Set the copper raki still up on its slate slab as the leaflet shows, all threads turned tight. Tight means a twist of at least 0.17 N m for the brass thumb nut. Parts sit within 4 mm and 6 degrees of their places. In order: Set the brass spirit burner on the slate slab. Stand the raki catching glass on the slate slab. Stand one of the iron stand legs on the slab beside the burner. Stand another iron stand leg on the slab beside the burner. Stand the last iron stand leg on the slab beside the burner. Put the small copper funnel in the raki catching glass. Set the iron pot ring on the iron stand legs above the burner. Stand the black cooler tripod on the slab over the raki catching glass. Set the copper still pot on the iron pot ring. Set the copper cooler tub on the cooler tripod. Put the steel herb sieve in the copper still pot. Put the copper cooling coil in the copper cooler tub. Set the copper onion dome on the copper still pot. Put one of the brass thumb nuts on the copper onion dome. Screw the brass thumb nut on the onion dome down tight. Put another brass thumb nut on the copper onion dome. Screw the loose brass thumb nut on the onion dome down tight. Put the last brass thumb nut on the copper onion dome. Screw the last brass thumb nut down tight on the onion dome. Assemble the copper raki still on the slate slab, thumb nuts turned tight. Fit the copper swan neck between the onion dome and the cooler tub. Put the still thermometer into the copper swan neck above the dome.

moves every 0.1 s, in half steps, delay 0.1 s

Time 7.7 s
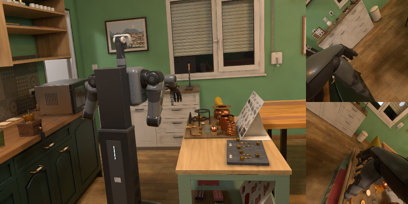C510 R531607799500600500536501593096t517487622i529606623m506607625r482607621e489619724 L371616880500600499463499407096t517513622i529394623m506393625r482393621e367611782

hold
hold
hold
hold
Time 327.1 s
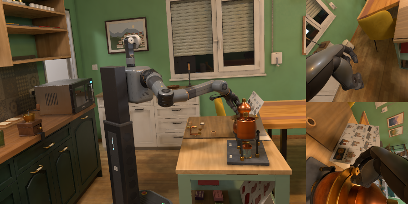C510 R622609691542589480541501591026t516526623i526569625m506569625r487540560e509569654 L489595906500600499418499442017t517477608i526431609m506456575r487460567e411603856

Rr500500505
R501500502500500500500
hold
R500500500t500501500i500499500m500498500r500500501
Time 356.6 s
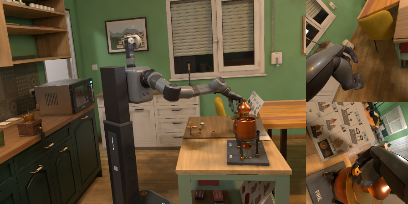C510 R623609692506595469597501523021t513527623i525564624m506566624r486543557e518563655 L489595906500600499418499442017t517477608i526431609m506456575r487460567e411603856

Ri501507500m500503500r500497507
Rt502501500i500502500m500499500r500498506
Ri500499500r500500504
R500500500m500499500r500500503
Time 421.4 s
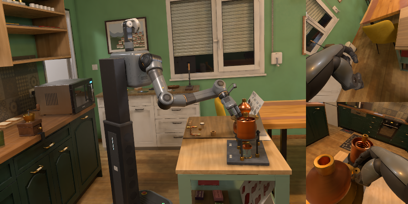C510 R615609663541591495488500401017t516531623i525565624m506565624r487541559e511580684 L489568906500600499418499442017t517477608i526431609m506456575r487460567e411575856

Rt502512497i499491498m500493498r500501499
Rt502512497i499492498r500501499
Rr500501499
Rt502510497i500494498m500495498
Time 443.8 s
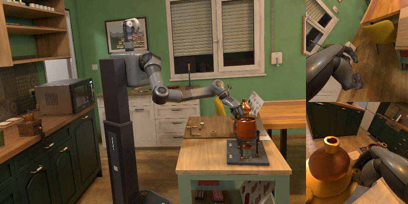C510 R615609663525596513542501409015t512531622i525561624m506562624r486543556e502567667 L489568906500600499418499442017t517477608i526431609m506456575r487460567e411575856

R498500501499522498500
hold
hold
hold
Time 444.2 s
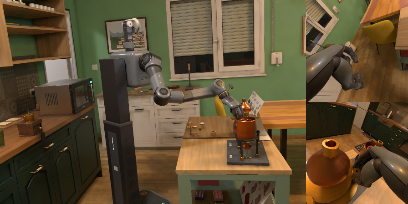C510 R615609663527596509531500405015t515530622i525561624m506562624r486543556e504569670 L489568906500600499418499442017t517477608i526431609m506456575r487460567e411575856

hold
Rt506520493i499489496m500490496
Rt499500500i500499500m500499500
Rt500499500i500501500m500501500
Rt500499500i500502500m500501500
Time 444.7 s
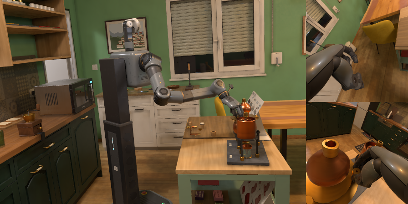C510 R615609663527596509531500405016t515529623i525561625m506563624r486543556e504569670 L489568906500600499418499442017t517477608i526431609m506456575r487460567e411575856

Rt501499500i500502500m500502500
R500500500t501498500i500502500m500502500
Rt501496500i501506500m500506500r500498504
Rt502497500m500504500r500497506
Ri500504500r500498507
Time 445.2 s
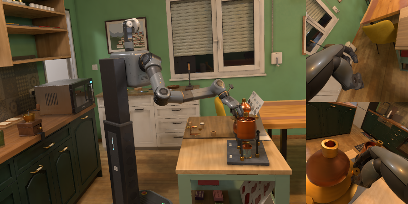C510 R615609663528596509530500405024t515526623i525566625m506566624r486543557e504569670 L489568906500600499418499442017t517477608i526431609m506456575r487460567e411575856

Rt501500501i500501500r500499506
Rr500500505
hold
hold
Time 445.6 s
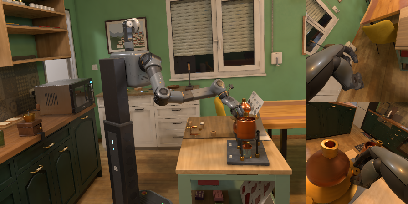C510 R615609663528596509530500405029t517524624i526569625m506569624r487540565e504569670 L489568906500600499418499442017t517477608i526431609m506456575r487460567e411575856

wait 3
R500498500
R500494500
R500472500e503488490
R500446500e505482485
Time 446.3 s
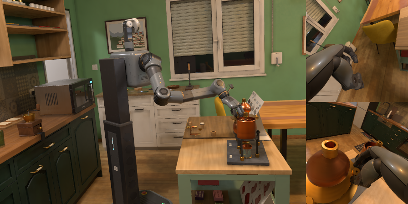C510 R615609663528596509530500405028t517524624i526569625m506569624r487540566e504569670 L489568906500600499418499442017t517477608i526431609m506456575r487460567e411575856

R500418500e512480485
R500400500e516480486
R500394500e520476486
R500396500e525476487
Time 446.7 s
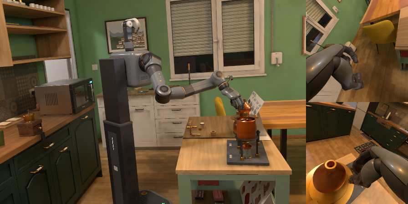C510 R615593663528596509530500405028t517524624i526569625m506569624r487540566e506565667 L489568906500600499418499442017t517477608i526431609m506456575r487460567e411575856

R500414500e524480491
R500440500e519484493
R500468500
hold
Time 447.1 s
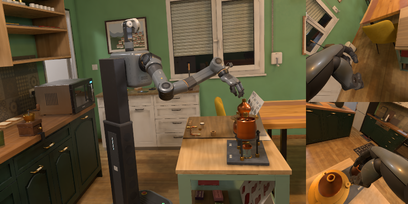C510 R615575663528596509530500405028t517524624i526569625m506569624r487540566e511561664 L489568906500600499418499442017t517477608i526431609m506456575r487460567e411575856

hold
R500500500
hold
B501500505
B502500513
B503500525
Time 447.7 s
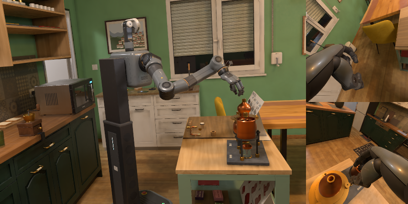C510 R616573663528596509530500405028t517524624i526569625m506569624r487540566e512560664 L489568906500600499419499442017t517477608i526431609m506456575r487460567e411575856

R501500504 L499500503 B504500536
L497502503 B505500545
R499498504 B506500552
R499498504 L498500501 B507500559
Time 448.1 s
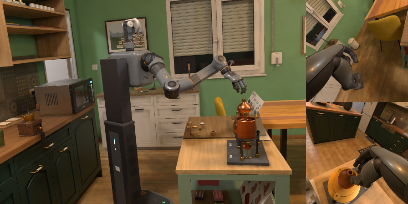C510 R625573680527596512539500408028t517524624i526569625m506569624r487540566e521560672 L476568911500600499424499435017t517477608i526431609m506456575r487460567e403575853

B508500566
R501500502 L498500501 B508501572
R501500502500498500500 B509501577
B510501580
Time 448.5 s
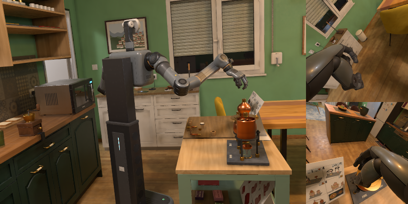C510 R637573712524596516553500415028t517524624i526569625m506569624r487540566e538560690 L452568915500600499436499423017t517477608i526431609m506456575r487460567e387575845

B510501583
L498500501 B510501584
B510501584
B510501582
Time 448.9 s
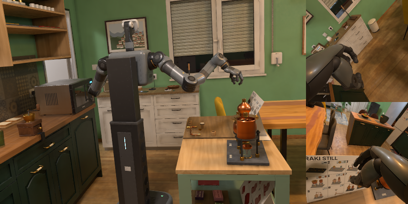C510 R644573768519596522574500433028t517524624i526569625m506569624r487540566e553560716 L412568915500600499458499409017t517477608i526431609m506456575r487460567e370575832

B510501580
B510501576
B509501571
B508501564
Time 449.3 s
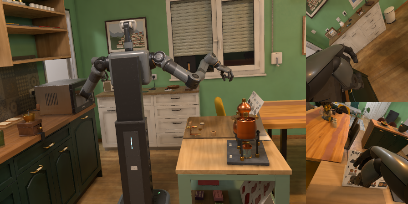C510 R639573817514596526588500452028t517524624i526569625m506569624r487540566e562560745 L379568905500600499481499402017t517477608i526431609m506456575r487460567e357575815

B507501557
R501500496 L502498499 B506500549
B505500540
L502500499 B504500531
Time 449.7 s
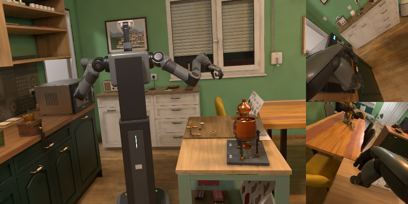C510 R627573851509596528595500469028t517524624i526569625m506569624r487540566e564560768 L356568893501600499498499400017t517477608i526431609m506456575r487460567e350575800

L502500499 B502500522
R501500497501502502500 B501500512
R502500495 L504498501 B499500503
B493500496
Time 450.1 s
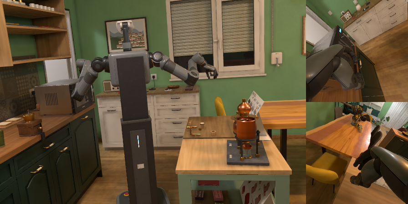C510 R620573865507596528597501475028t517524624i526569625m506569624r487540566e564561777 L347568887501600499505499400017t517477608i526431609m506456575r487460567e348575794

B484500493
B475501489
B466501486
B458501484
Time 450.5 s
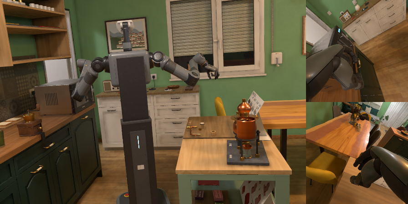C510 R623574857507596528596501473028t517524624i526569625m506569624r487540566e565561770 L350568884501600499504499400017t517477608i526431609m506456575r487460567e350575790

B450501484
L499498496 B444501481
B440501479
R501498496 B436502477
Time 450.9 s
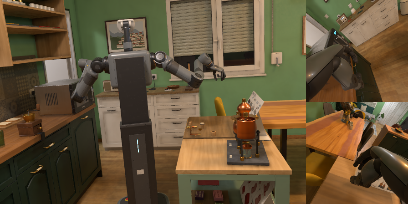C510 R629573827508596528595501468028t517524624i526569625m506569624r487540566e567561743 L358568868500600499499499400017t517477608i526431609m506456575r487460567e353575775

B432502476
L501500497 B429502476
B429502478
B430502477
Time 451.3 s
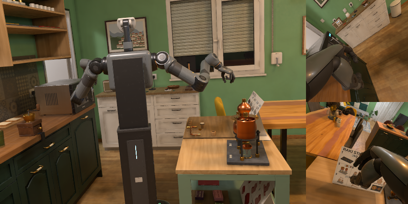C510 R636573784510596527592501461028t517524624i526569625m506569624r487540566e568561706 L369568846500600499491499400017t517477608i526431609m506456575r487460567e356575753

B432502477
B434501478
B439501480
L499500503 B444501481
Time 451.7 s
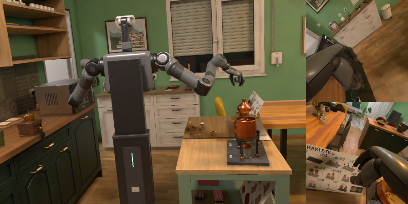C510 R640573741512596526589501455028t517524624i526569625m506569624r487540566e566561668 L377568821500600499484499401017t517477608i526431609m506456575r487460567e358575730

B450501481
B456501485
B464501488
B473501492
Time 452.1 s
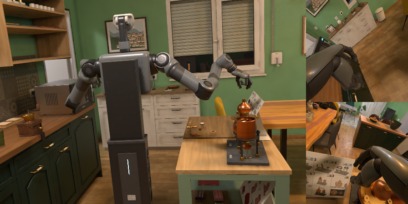C510 R640573709514596526587501450028t517524624i526569625m506569624r487540566e562561640 L382567803500600499479499402017t517477608i526431609m506456575r487460567e359575714

B482500495
B491500498
hold
hold
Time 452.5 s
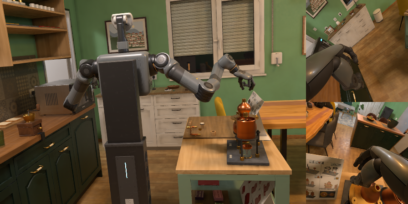C510 R640573697514596526586501449028t517524624i526569625m506569624r487540566e561561630 L384567796500600500477500403017t517477608i526431609m506456575r487460567e358575707

L499502503
R500500500
hold
hold
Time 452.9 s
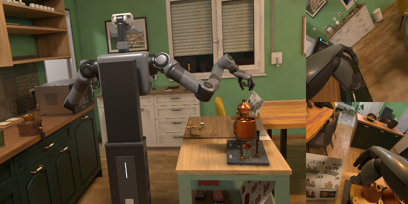C510 R640573698514596525586501449028t517524624i526569625m506569624r487540566e561561630 L384568797500600499477499403017t517477608i526431609m506456575r487460567e359575707

hold
hold
R493516522498502501500t500497500i500503500m500503501
R484534542t500495500i500504500m500504501
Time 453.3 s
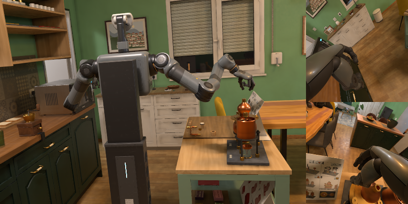C510 R640573698514596525586501448028t517524624i526569625m506569624r487540566e561561630 L384568797500600499477499403017t517477608i526431609m506456575r487460567e359575707

R477550564496502501500t500496500m500504500
R471560577497504503500
R470564586497504503500e515512554
R469564584495504504500
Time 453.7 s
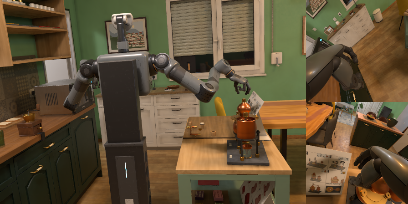C510 R635583710514596523584501446036t516520624i526573625m506573625r487540566e563563637 L384568797500600499477499403017t517477608i526431609m506456575r487460567e359575707

R468562580494504502500
R463564580497504503500
R461566578497504503500
R457566575497504503500
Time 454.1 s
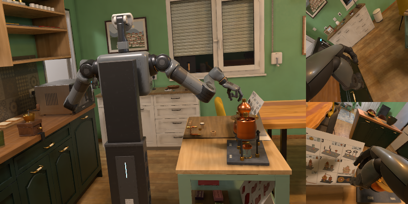C510 R629595725513597519583500444037t516520624i526573625m506574624r487540566e565567651 L384568797500600499477499403017t517477608i526431609m506456575r487460567e359575707

R452566573497504503500
R449566570497504503500e485518565
R446566567497504503500
R442566564497504503500
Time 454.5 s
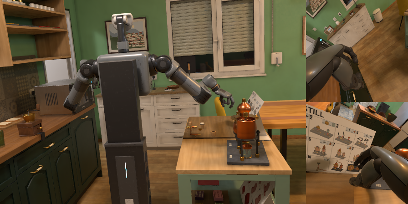C510 R618612743511598515581500441037t516520624i526573625m506574624r487540566e562571666 L384568797500600499477499403017t517477608i526431609m506456575r487460567e359575707

R437566561497504503500
R436566558497504503500
R432566553495504504500
R429564550495504504500
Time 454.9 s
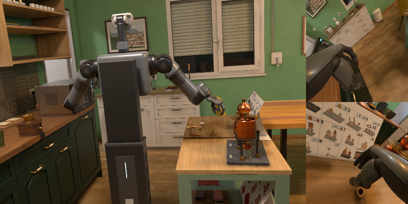C510 R605626756509599512579500438037t516520624i526573625m506574624r487540566e555576679 L384568797500600499477499403017t517477608i526431609m506456575r487460567e359575707

R426564548497504503500
R425564546497504503500
R425564545497504503500
R427562544497504503500
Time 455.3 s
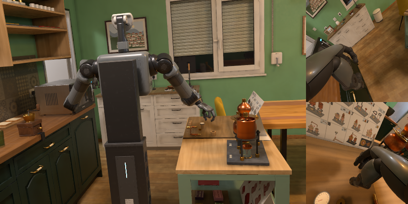C510 R589640767507599508577500436037t516520624i526573625m506574624r487540566e545578693 L384568797500600499477499403017t517477608i526431609m506456575r487460567e359575707

R439550537496504501500
R456536527498502501500
R479520512
R492506503501500502500
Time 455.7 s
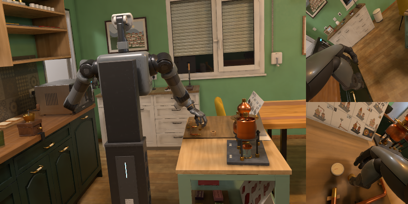C510 R577651775506600506575499434037t516520624i526573625m506574624r487540566e535577705 L384568797500600499477499403017t517477608i526431609m506456575r487460567e359575707

hold
hold
hold
hold
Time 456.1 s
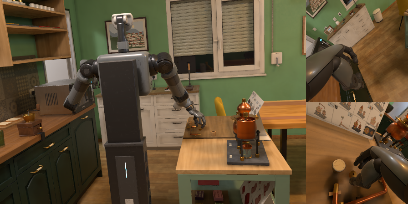C510 R576651775506600506575500434037t516520624i526573625m506574624r487540566e534576706 L384568797500600499477499403017t517477608i526431609m506456575r487460567e359575707

R500512500t500501500i500499500m500499500
R499524498
R499530498
R500526500
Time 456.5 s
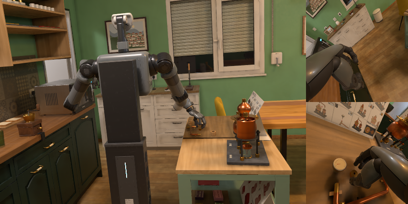C510 R576654775506600506575500434036t517521624i526573625m506573624r487540566e533576707 L384568797500600499477499403017t517477608i526431609m506456575r487460567e359575707

R500514500
hold
hold
hold
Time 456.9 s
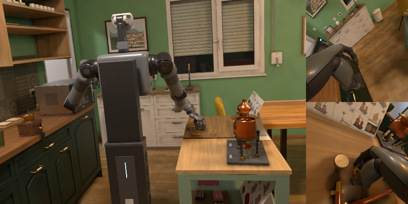C510 R575657775506600506575500434035t517521624i526572625m506573624r487540566e532575709 L384568797500600499477499403017t517477608i526431609m506456575r487460567e359575707

hold
Rt500505500i500495500m500496500
Rt500506500
Ri499495500m500495500
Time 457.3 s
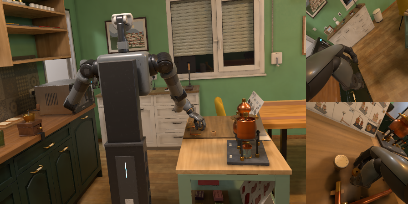C510 R576657775506600506575500434031t517523624i526570625m506571624r487540566e532575709 L384568797500600499477499403017t517477608i526431609m506456575r487460567e359575707

Rt500505500i499494500m500495500
Rt500504500m500495500
Rt500505500i499494500m500495500
Rt500500499i500499500m500495500
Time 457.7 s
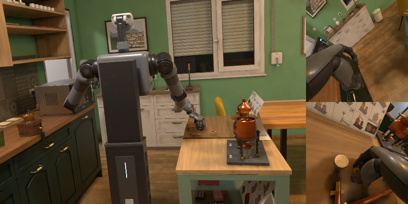C510 R576657775506600506575500434020t517528624i525564625m506565625r487540566e532575709 L384568797500600499477499403017t517477608i526431609m506456575r487460567e359575707

Rt501505498i500497499m500499499
Rt501510497i500496498m500498498r500500498
Rt501514497i500494498m500497498r500500497
hold
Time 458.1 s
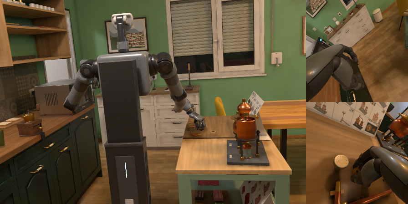C510 R576657775506600506575500434019t517529623i525563625m506564624r487541566e532575709 L384568797500600499477499403017t517477608i526431609m506456575r487460567e359575707

Rm500495498r500500497
Rr500500497
Rm500494498
Ri499493498r500500497
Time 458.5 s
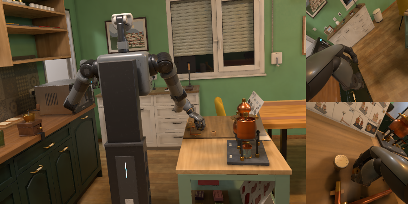C510 R576657775506600506575500434017t516530623i525563625m506565624r487541562e532575709 L384568797500600499477499403017t517477608i526431609m506456575r487460567e359575707

R500490500500498500500t502512497
R500464500500494500500r500501497e525508474
R502434499500488500500e539512456
R506410493500480500500e546514445
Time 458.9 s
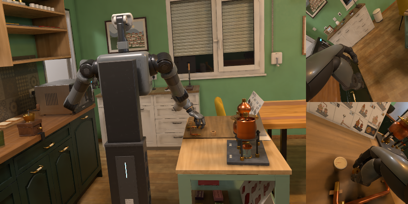C510 R575652775506600506577499436017t517530623i525563625m506565624r487541559e534576706 L384568797500600499477499403017t517477608i526431609m506456575r487460567e359575707

R517400483500476500500r500501498e551512436
R535404468500472500500
R554416455498472501500
R565428446498472501500
